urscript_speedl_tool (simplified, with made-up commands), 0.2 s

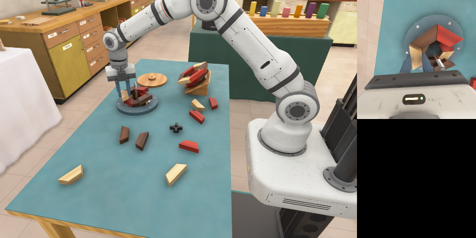R -231 448 796, 0 100 0, 94 0 34, 27. Base. Camera 513, 0 59 81, 100 0 0

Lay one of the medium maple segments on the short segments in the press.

speedl(in_tool([0.002, 0.003, 0.030, 0.00, 0.00, 0.00]), a=5)
rq_move(255)
set_base([0.000, 0.000, 0.00])
